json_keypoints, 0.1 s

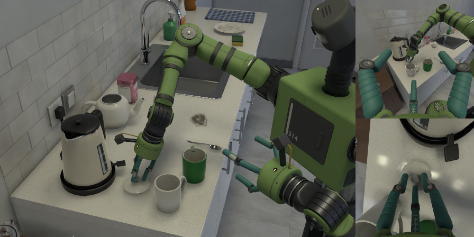R 505 -304 48, 35 -7 -93, 4 -99 9, 33. L 389 42 328, 13 -99 -7, -89 -15 44, 102. Camera 851 583 883, -41 -73 -55, -88 48 0
{"right": {"points": [463.7, -295.1, 159.7, 504.3, -277.2, 45.1, 506.6, -330.3, 50.1]}, "left": {"points": [372.8, 160.8, 336.2, 334.6, 33.0, 354.5, 442.8, 51.2, 301.2]}}

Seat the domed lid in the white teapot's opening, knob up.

{"right": {"points": [465.8, -295.3, 154.4, 506.6, -277.4, 39.9, 509.0, -330.5, 44.8]}, "left": {"points": [372.9, 160.8, 336.2, 334.7, 33.0, 354.5, 442.9, 51.3, 301.3]}}
